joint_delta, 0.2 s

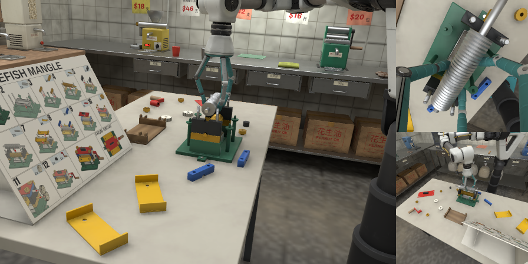R joints 109 100 -116 120 -95 83 50, 315 -425 139, 1 3 -100, -88 48 0, 53, tips 0 -27 203, 32 16 200, -30 18 199. Torso joints 454. Base. Camera 628 553 413, -25 -91 -34, -97 24 6

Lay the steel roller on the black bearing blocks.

R494496496506491495526485t500514497i499492499m503489499 B500500500
